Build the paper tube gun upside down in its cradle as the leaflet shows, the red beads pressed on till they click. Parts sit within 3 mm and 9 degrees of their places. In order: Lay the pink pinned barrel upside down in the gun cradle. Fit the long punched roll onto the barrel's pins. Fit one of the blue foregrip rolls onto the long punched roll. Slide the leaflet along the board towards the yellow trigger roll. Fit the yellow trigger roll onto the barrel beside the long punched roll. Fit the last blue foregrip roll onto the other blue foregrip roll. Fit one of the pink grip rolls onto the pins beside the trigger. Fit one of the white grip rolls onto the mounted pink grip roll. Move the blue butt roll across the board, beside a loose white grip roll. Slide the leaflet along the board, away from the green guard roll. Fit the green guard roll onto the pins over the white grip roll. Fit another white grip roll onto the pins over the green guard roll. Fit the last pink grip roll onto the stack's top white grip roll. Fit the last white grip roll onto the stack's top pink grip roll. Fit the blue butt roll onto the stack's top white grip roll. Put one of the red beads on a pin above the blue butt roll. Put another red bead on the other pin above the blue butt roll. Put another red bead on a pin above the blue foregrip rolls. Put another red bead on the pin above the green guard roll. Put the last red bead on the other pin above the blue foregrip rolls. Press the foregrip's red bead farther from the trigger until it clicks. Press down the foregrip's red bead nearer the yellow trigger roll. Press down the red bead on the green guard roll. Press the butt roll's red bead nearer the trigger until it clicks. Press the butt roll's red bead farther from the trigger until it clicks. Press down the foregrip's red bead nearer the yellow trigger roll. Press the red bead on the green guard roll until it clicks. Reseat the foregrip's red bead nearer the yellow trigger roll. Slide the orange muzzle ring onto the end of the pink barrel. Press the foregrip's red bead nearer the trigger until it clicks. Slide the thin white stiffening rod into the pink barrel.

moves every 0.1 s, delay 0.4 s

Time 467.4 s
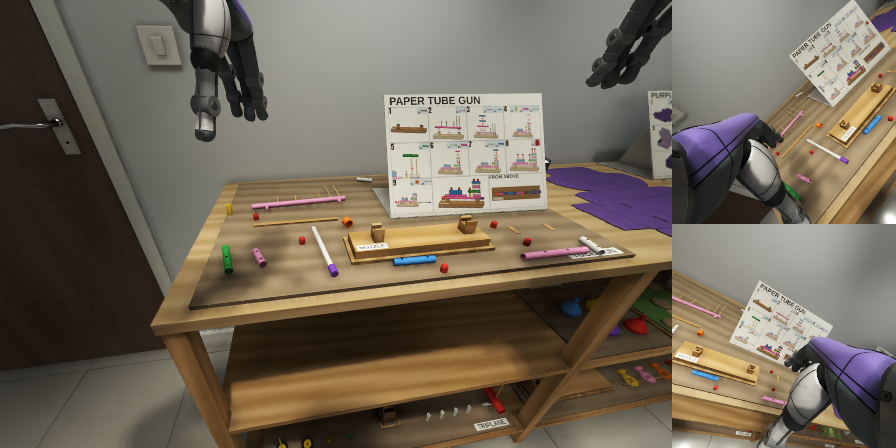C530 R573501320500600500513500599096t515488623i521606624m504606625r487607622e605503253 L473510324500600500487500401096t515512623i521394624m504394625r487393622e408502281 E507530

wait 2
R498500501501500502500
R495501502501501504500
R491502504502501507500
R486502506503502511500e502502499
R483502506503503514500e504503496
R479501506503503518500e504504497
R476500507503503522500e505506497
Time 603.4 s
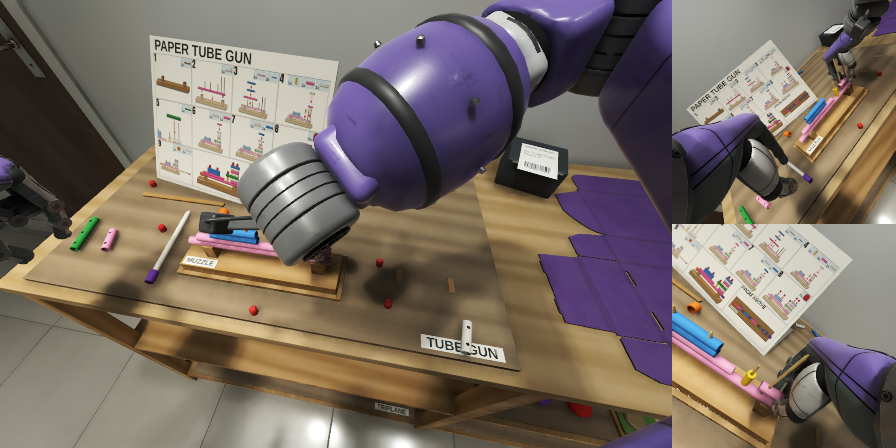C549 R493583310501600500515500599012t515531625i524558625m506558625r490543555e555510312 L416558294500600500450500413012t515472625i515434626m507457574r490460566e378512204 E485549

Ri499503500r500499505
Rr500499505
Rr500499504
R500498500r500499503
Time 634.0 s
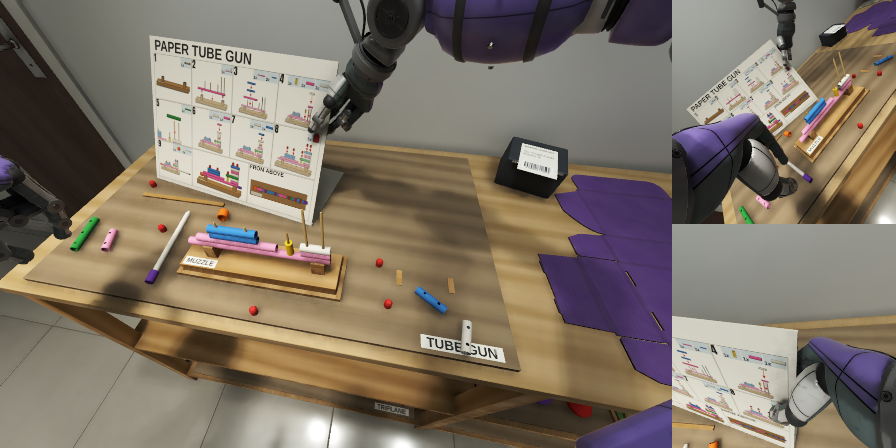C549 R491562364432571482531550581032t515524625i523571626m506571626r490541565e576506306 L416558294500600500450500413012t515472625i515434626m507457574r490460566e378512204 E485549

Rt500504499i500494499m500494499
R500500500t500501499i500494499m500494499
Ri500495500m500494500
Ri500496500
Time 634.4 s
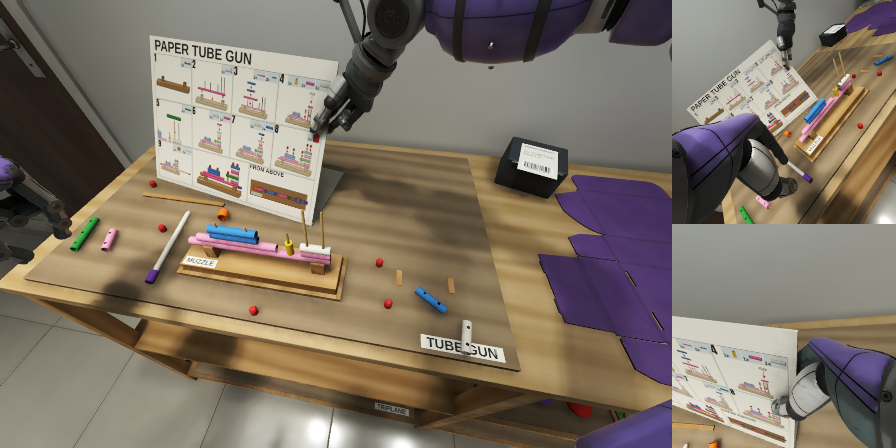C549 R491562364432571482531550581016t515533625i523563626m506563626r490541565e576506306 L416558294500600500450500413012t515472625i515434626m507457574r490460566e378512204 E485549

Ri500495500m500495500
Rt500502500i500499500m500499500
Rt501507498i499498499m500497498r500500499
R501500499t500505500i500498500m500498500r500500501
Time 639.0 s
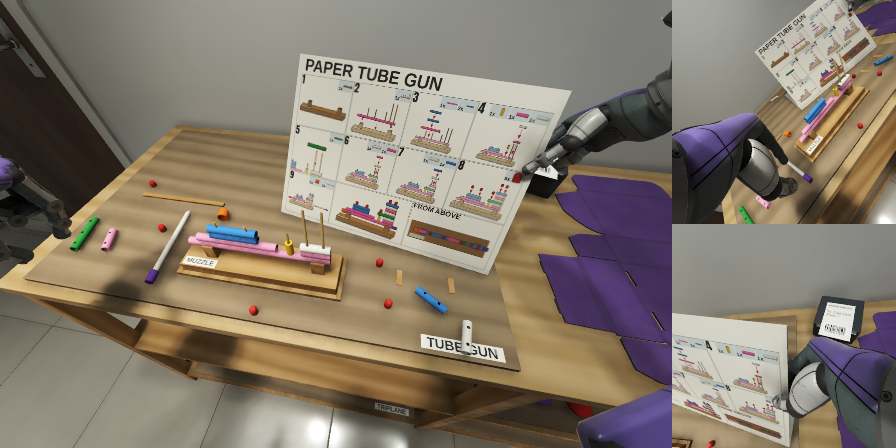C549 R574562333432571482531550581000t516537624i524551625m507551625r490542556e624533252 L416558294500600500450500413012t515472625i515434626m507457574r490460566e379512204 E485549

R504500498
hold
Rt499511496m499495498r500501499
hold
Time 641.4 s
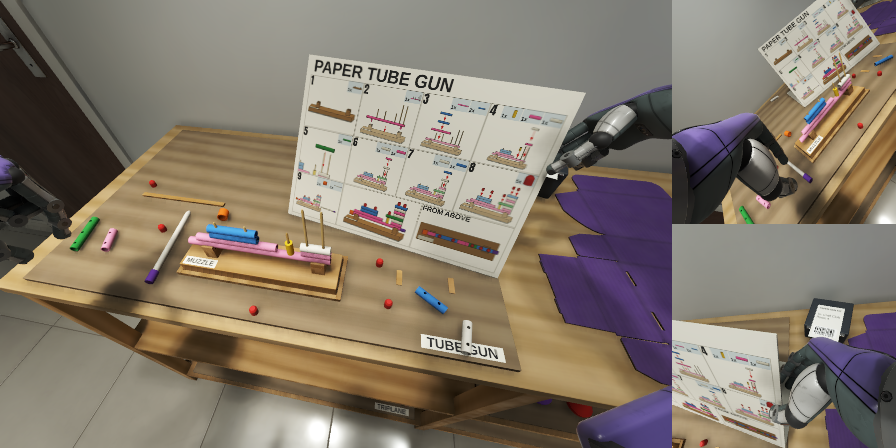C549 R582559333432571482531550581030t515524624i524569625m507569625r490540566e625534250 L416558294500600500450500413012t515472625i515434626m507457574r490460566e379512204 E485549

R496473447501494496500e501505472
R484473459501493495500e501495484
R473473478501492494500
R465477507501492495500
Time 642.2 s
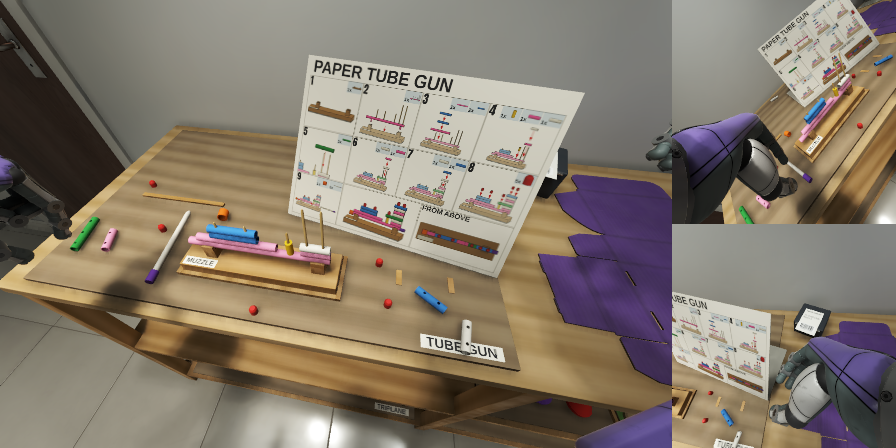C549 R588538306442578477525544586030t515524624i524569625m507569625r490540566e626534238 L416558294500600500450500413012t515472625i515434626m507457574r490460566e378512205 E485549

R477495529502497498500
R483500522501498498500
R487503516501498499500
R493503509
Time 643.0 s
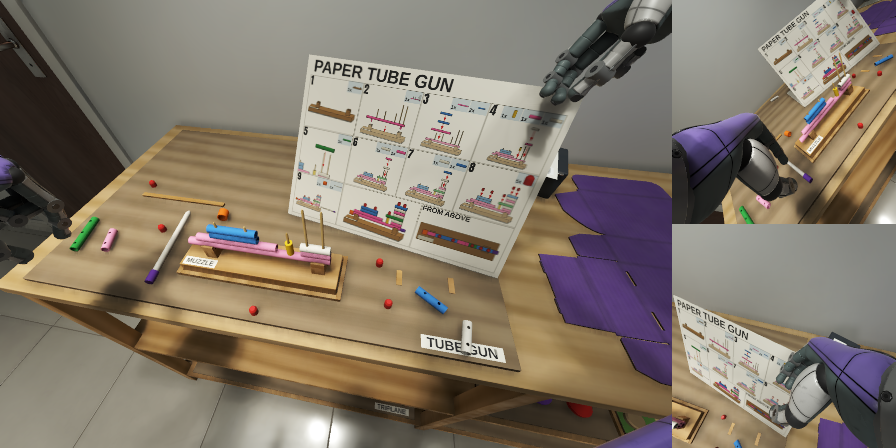C549 R566531330451583473518540590030t515524624i524569625m507569625r490540566e620522267 L416558294499600500450500413012t515472625i515434626m507457574r490460566e379512204 E485549

B499504496
B499508492
B498512488
B498516484
B497520480
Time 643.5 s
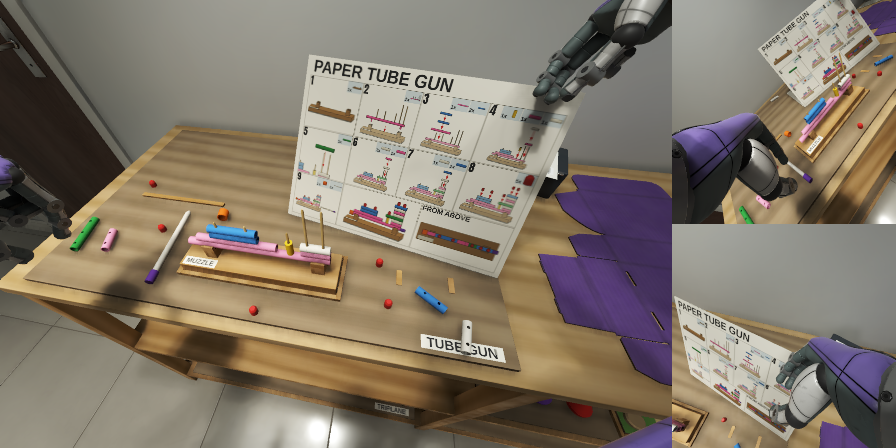C549 R566532331451583474518539590030t515524624i524569625m507569625r490540566e619522267 L416558294500600500450500413012t515472625i515434626m507457574r490460566e378512204 E485549

B496523476
B496526473
B496530470
B495533467
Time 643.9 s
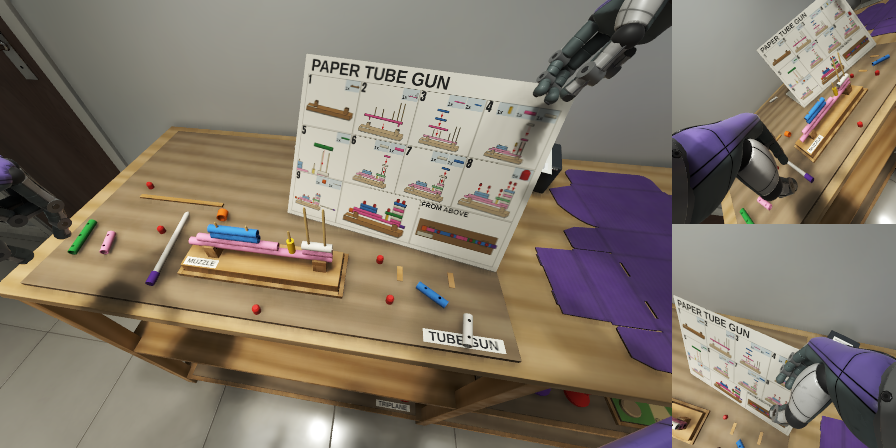C549 R566532331451583474518539590030t515524624i524569625m507569625r490540566e619522267 L416558294499600500450500413012t515472625i515434626m507457574r490460566e378512204 E485549

B495536464
B495537462
B495538460
B494539460
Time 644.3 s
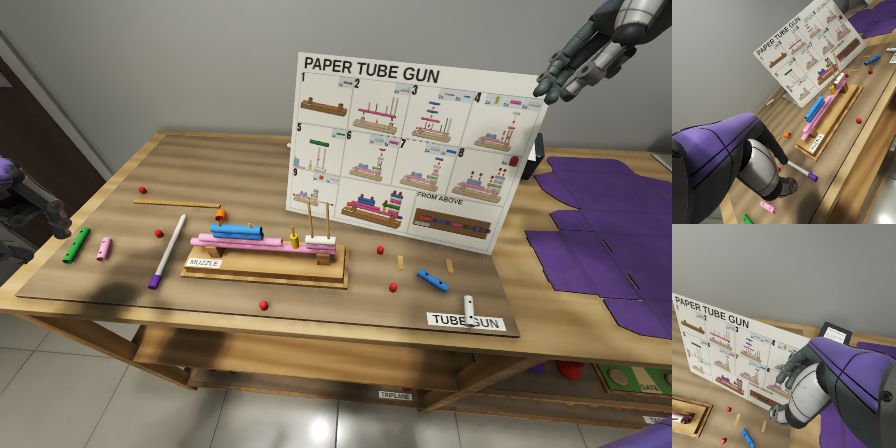C549 R566532331451583474518539590030t515524624i524569625m507569625r490540566e619522267 L416558294499600500450499413012t515472625i515434626m507457574r490460566e378512204 E485549

B494541458
B495541459
B495540459
B495540459
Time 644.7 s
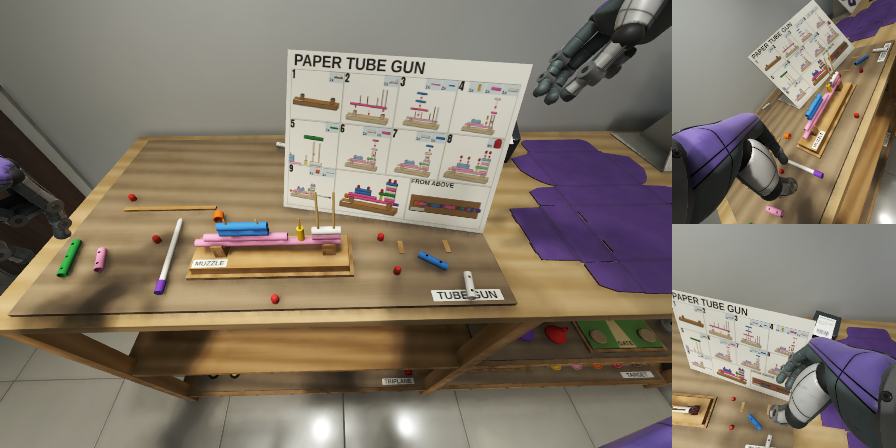C549 R566532331451583474518539590030t515524624i524569625m507569625r490540566e620522267 L416558294500600500450500413012t515472625i515434626m507457574r490460566e379512205 E485549

B494539460
B495537462
B495535464
B495534466
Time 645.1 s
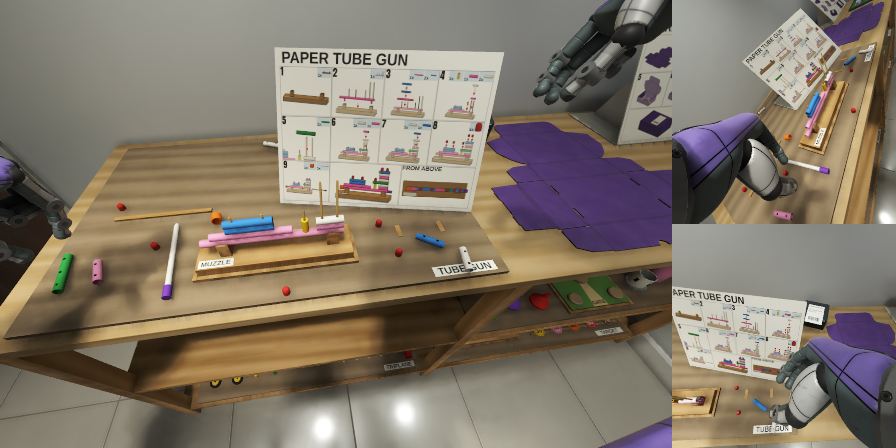C549 R566532331451583474518539590030t515524624i524569625m507569625r490540566e620522267 L416558294500600500450500413012t515472625i515434626m507457574r490460566e379512205 E485549

B495531468
B496528471
B497524475
B497521479
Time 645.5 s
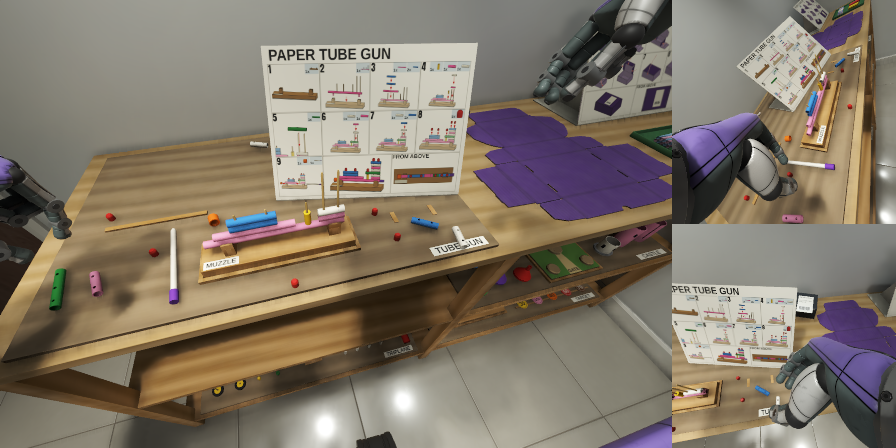C549 R566532331451583474518539590030t515524624i524569625m507569625r490540566e620522267 L416558294500600500450500413012t515472625i515434626m507457574r490460566e379512205 E485549

B497517483
B498513487
B498509490
B499505495
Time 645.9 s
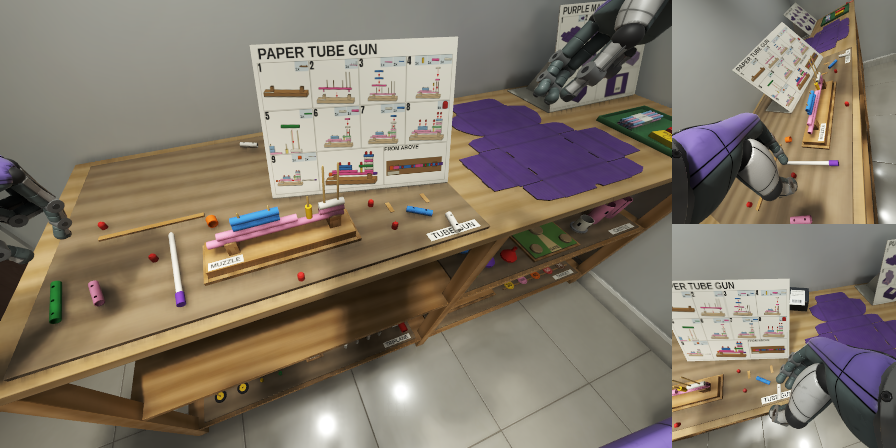C549 R566532331451583474518539590030t515524624i524569625m507569625r490540566e620522267 L416558294500600500450500413012t515472625i515434626m507457574r490460566e379512205 E485549

hold
hold
hold
L499500500
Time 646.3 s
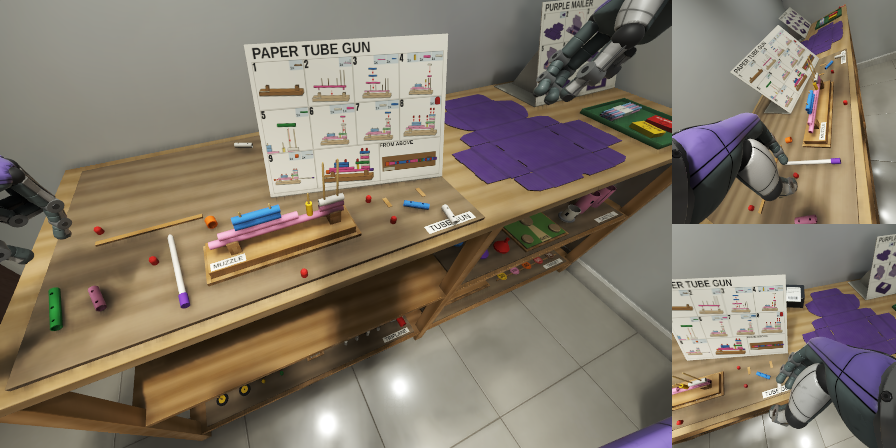C549 R566532331451583474518539590030t515524624i524569625m507569625r490540566e620522267 L416558294500600500450500413012t515472625i515434626m507457574r490460566e379512205 E485549

L496500500
L490501499500499500500
L483502499500498501500e499506493
L476504498e500505492
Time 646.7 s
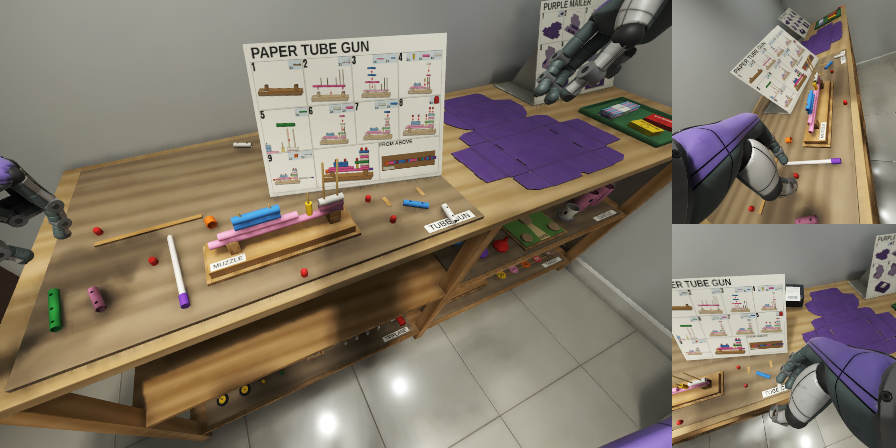C549 R566532331451583474518539590030t515524624i524569625m507569625r490540566e619522267 L416558294500600500450500413012t515472625i515434626m507457574r490460566e378512204 E485549

L471505497501498501500e500508490
L467508495e500512489
L465511494e499517490
L464515493e499520493
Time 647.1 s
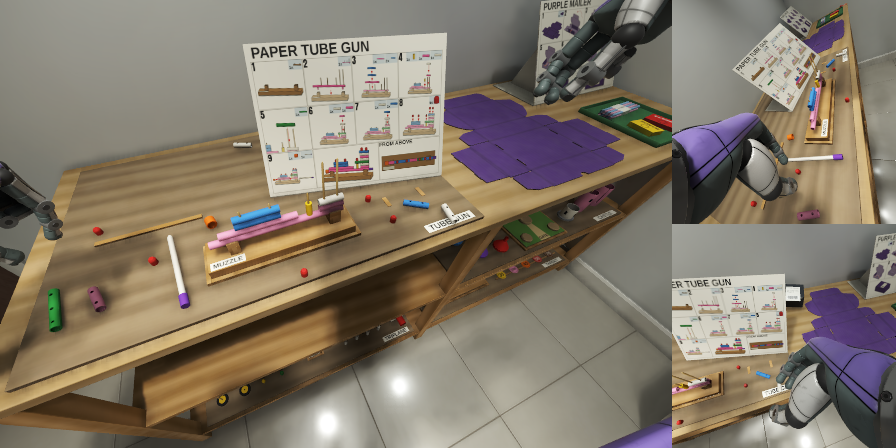C549 R566532331451583474518539590030t515524624i524569625m507569625r490540566e619522267 L412559294499600500452499412012t515472625i515434626m507457574r490460566e378514203 E485549

Re501498498 L467517494500501500500e499520494
L470521494499503500500
Re501501500 L474524496499505499500e499523501
L479526498499507499500e499524505
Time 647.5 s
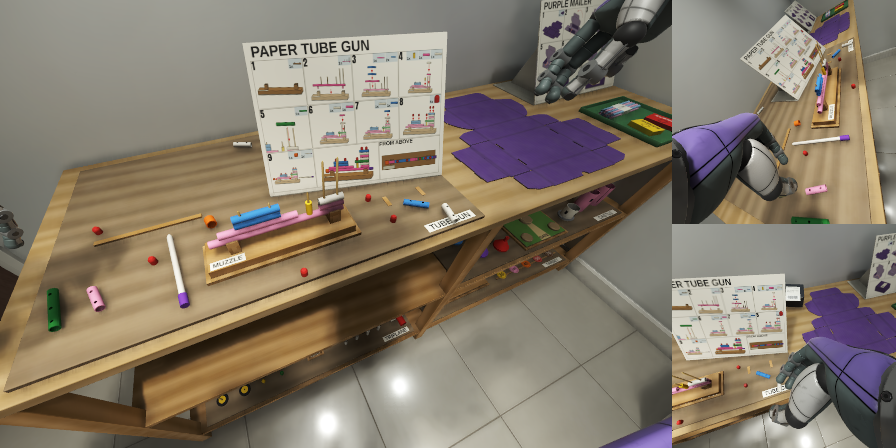C549 R566531331451583474518539590030t515524624i524569625m507569625r490540566e619522267 L399562292499600501453500412012t515472625i515434626m507457574r490460566e378518199 E485549

L485526501500509499500e499524511
L490526503500510499500e500522512
L495526505499511499500e500519515
L498523508500512500500e500515518
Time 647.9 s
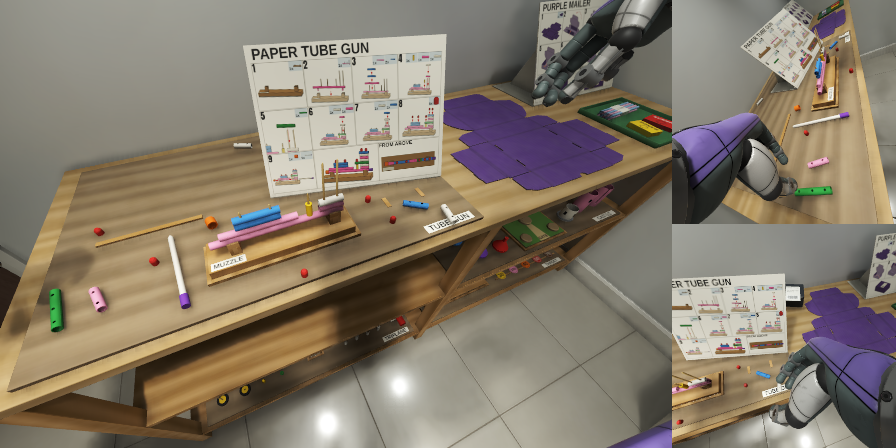C549 R566532331451583474518539590030t515524624i524569625m507569625r490540566e619522267 L386571290500600500450500413012t515472625i515434626m507457574r490460566e378528197 E485549

L500520510500512500500e500512520
L501516509500511501500e500509519
L502513509500510501500e500506519
L502510508500509501500e501505515
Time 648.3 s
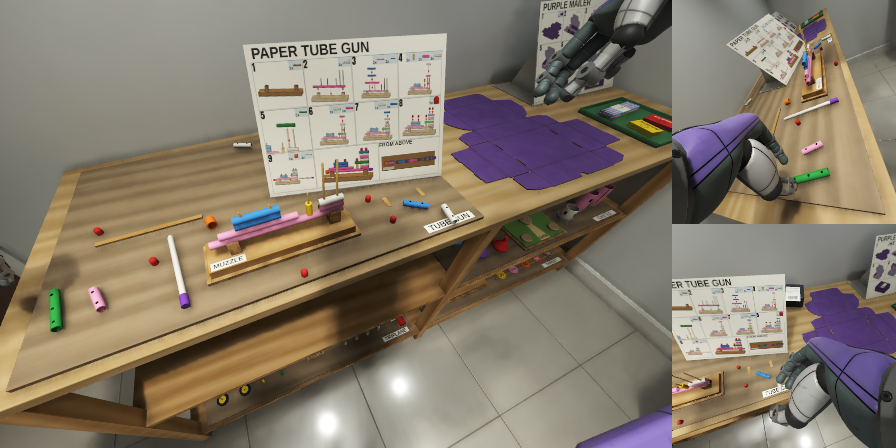C549 R566532331451583474518539590030t515524624i524569625m507569625r490540566e620522267 L381581291502600500438501421012t515472625i515434626m507457574r490460566e378537202 E485549

L502507507500508501500e501502512
L501505505500506501500e500500510
Le500500505
hold
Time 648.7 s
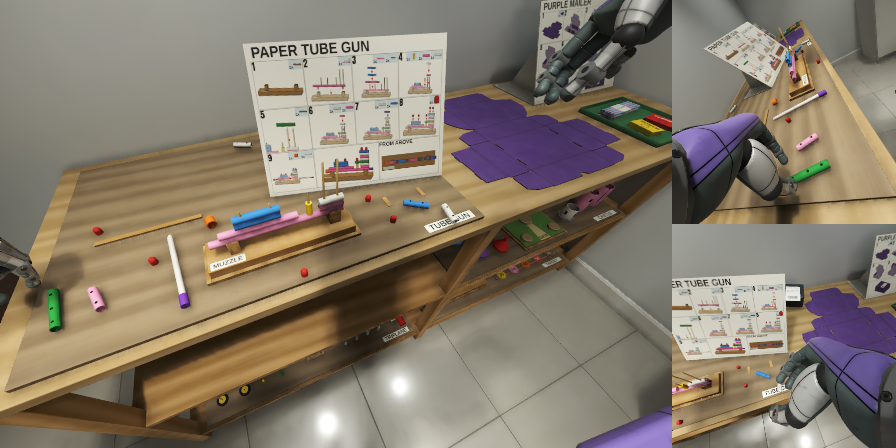C549 R566532331451583474518539590030t515524624i524569625m507569625r490540566e619522267 L382588295501600500426501432012t515472625i515434626m507457574r490460566e378541210 E485549

hold
hold
hold
Lt500503500i500495501m499500503
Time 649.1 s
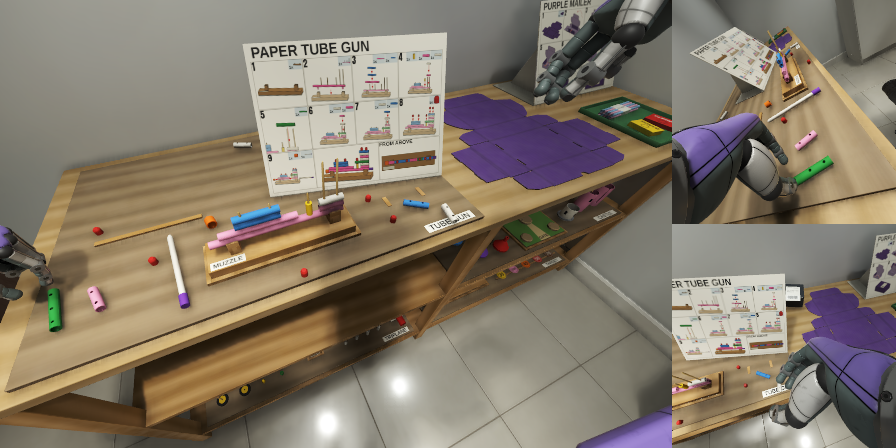C549 R566532331451583474518539590030t515524624i524569625m507569625r490540566e619522267 L382590297500600500421500439012t515472625i515434626m507457574r490460566e378541214 E485549

Lt500515502i501483502m499499518
Lt500529501i504471501m498480540
Lt501534498i508468498m498449545
Lt501525496i506478496m501441528
Li504490497m502462508
Lm502482500
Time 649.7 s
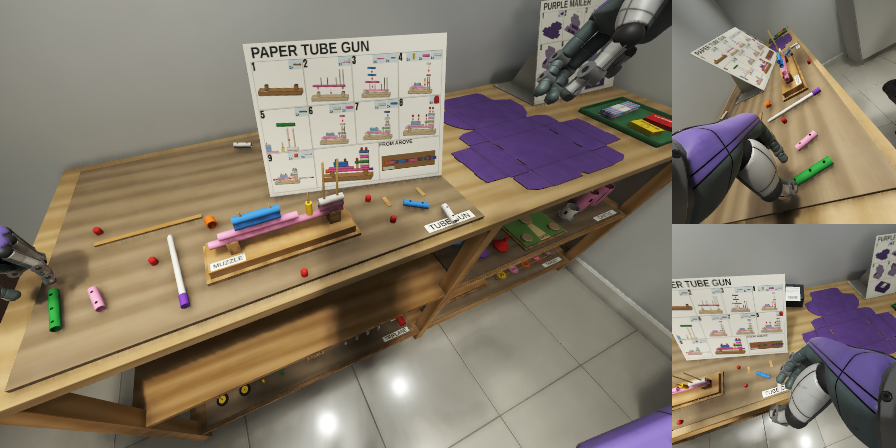C549 R566532331451583474518539590030t515524624i524569625m507569625r490540566e619522267 L382590297500600500421500439020t514477625i515427627m506458581r490460566e378541214 E485549

Li501499500
Lm500497500
hold
hold
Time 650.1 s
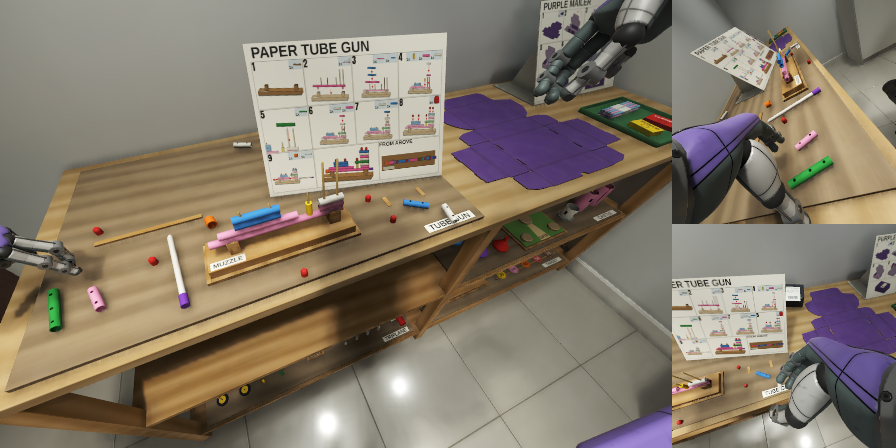C549 R566532331451583474518539590030t515524624i524569625m507569625r490540566e619522267 L382590297500600500421500439096t515511623i523395624m506400626r490460566e378541214 E485549

R499510502501505497500t500502500i500499500m500499500 L501507501500501501500t500489502i500505501m500506500
R498521504503511495500t500507499i499497499m500497499r500500499 L501513501t500483502i500511501m500511500
R497532505504516492500t500502500i500499500m500499500r500499500 L501511500t500485501i500512501m500511500
R496538506503519490500r500500501 Lt500489500i500511500m500511500
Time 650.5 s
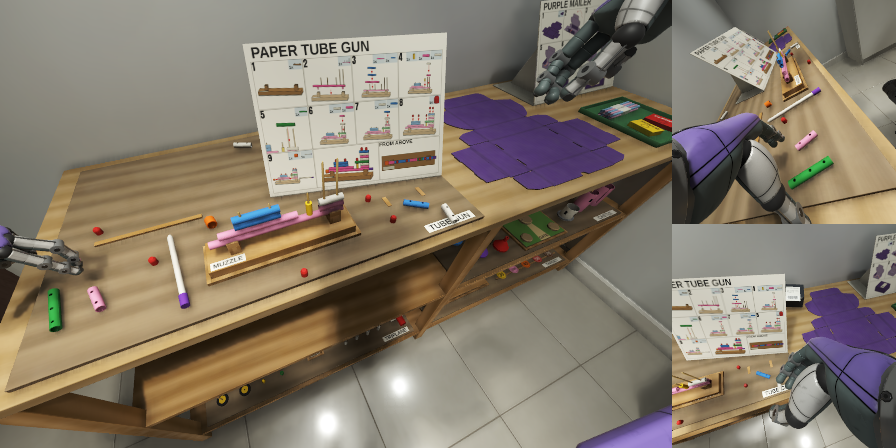C549 R566532331451583474518539590030t515524624i524569625m507569625r490540566e619522267 L382590297500600500421500439096t515512623i524394624m506394626r490460566e378541214 E485549

R495543508503521488500r500500501 Lt499490500i500511500m500512500
R494546510502523487500 Lt499487500i500510500m500512500
R494547510501524487500t500499500 Lt500488500i500511500m500512500
R494548510501524487500 Lt500490500i500511500m500512500
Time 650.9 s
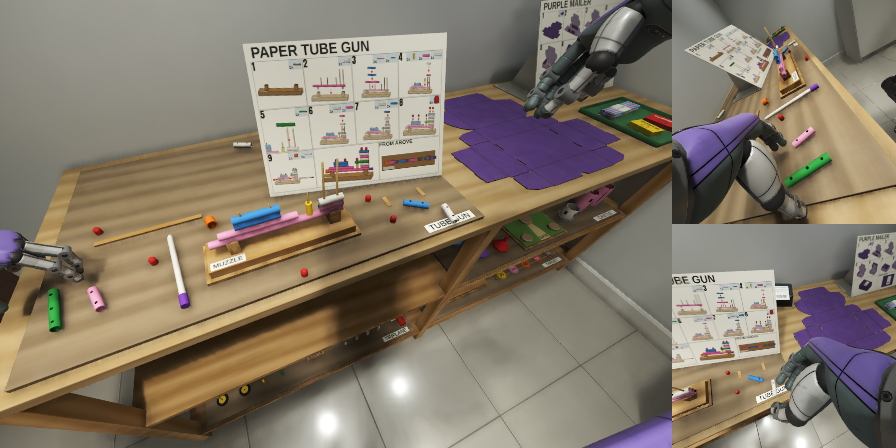C549 R565539333454587483533535588024t515528624i523567625m507567625r490540566e620524265 L382594297500600500420500440078t516497625i524405626m506404625r490460566e378543214 E485549

R494547510500524487500 Lt500491500i500512500m500512500
R494548510498524487500 Lt500500499i500502499m500502499
R494544510497522488500 Lt501494498i500504499m500504499r500500498
R495541509497521488500 Lt500501500i500501500m500501500r500501500
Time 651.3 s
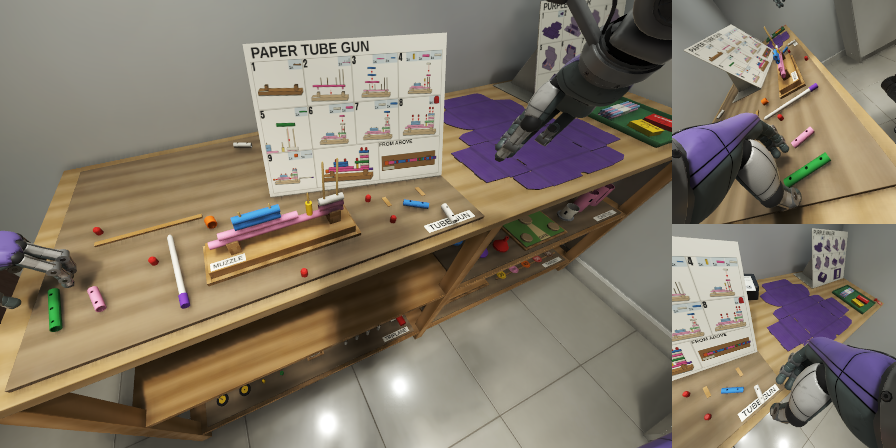C549 R563558337467594498564524573027t515526624i524568625m507568625r490540566e618525270 L382594297499600500420500440049t515483625i523419626m506419626r490460566e378543214 E485549

R495535508497518490500 Lt500496500i500503500m500503500r500500499
R496531507497516492500 Lt500493499i500504499m500504499r500499498
R497524506497512494500 Lt500499500i500501500m500502500r500500501
R498519505497509495500 Lt500500501r500500501
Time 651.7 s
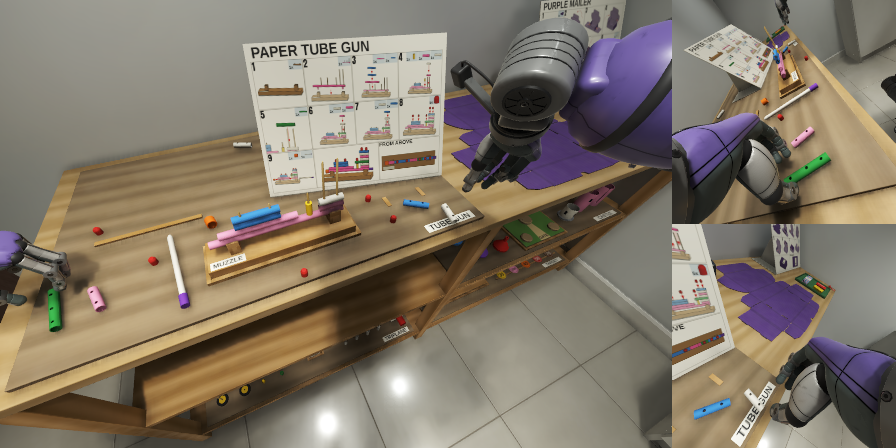C549 R562578341485599504587512548027t515526624i524568625m507568625r490540566e609528285 L382594297499600500420499440034t515477624i524428625m506428625r490460566e378543214 E485549

R499511503498505497500 Lt500496499i500502500m500502500r500500499
Lt500501500i500499500m501500500r500500501
Li500501500r500500501
Lm500499501
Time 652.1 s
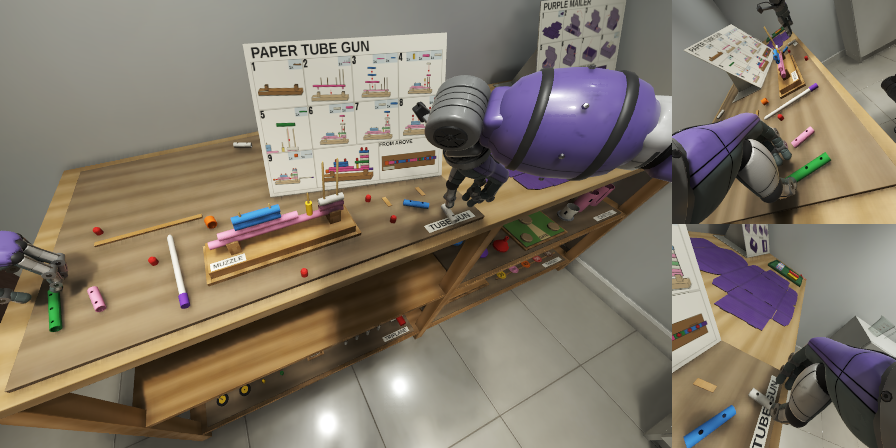C549 R561591344498600502597502526027t515526624i524568625m507568625r490540566e599533295 L382594297499600500420499440025t515471623i524432625m506432624r490459564e378543214 E485549

hold
L500502501
L500504501
L500505500500500499500
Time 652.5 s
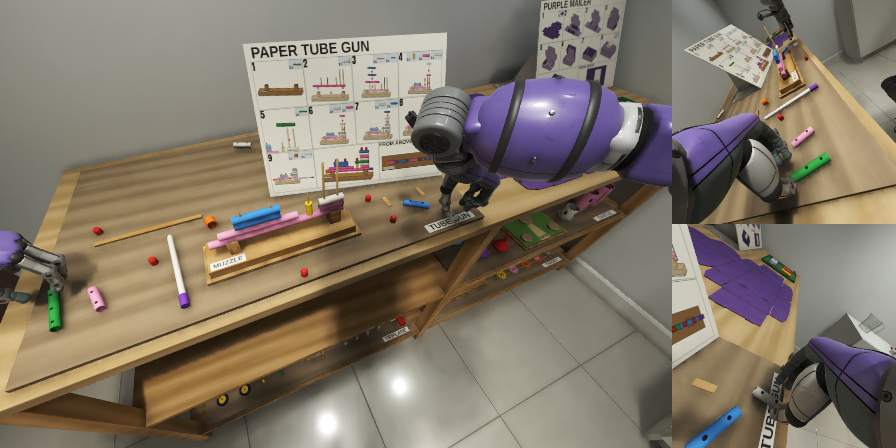C549 R560594345501600500598500521027t515526624i524568625m507568625r490540566e596535298 L382594297499600500420500440026t515472624i524431625m507432625r490460566e378543214 E485549

L500505500
L500505500
L500506500
L499506500
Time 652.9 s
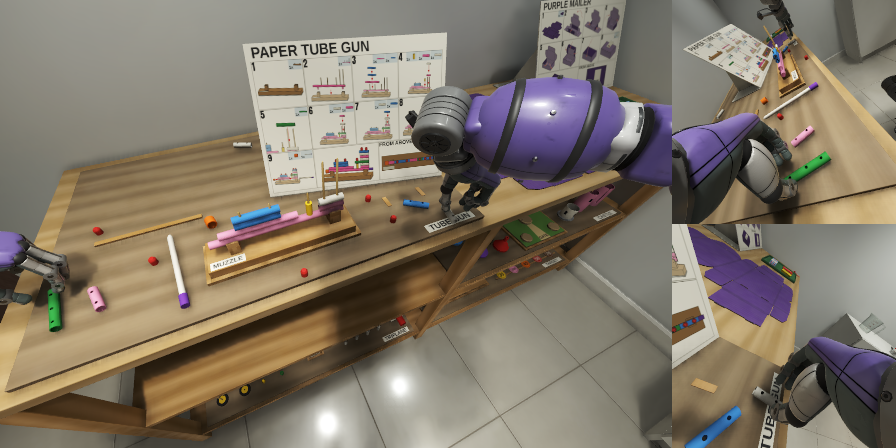C549 R560594345500600500598500522027t515526624i524568625m507568625r490540566e596535297 L382595297500600500420500440027t515474624i524432625m506432626r490460566e378543215 E485549

L500506500
L500505500
L500505500
L500505500
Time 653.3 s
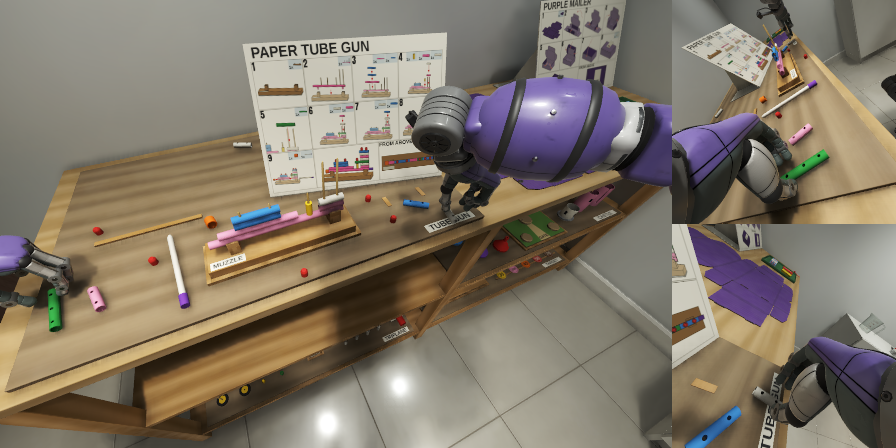C549 R560594345500600500598500522027t515526624i524568625m507568625r490540566e596535297 L382597297500600500420500440027t515474624i524432625m506432626r490460566e378544215 E485549

L500505500
L500503500
hold
hold
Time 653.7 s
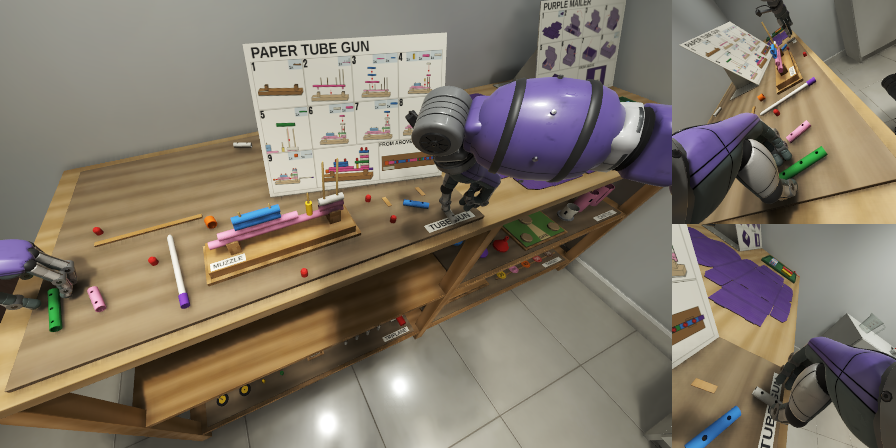C549 R560594345500600500598500522027t515526624i524568625m507568625r490540566e596535297 L382599297500600500420500440027t515474624i524432625m506432626r490460566e378544215 E485549

L500501500t500498500i500501500m500504499
Lt500496500i500504500m500506499
L500501500
Lt500497500i500504500m500504500
Lt500497500i500504500m500504500
